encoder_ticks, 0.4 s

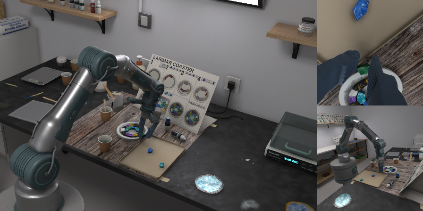R joints 26 40 89 8 58 -50, 562 -229 43, -6 15 -99, -33 93 16, 19. Torso joints 45. Base. Camera -878 -606 1034, 85 18 -49, 24 -97 5
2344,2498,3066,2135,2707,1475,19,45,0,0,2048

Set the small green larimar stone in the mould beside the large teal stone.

2277,2542,2991,2083,2732,1243,17,45,0,0,2048
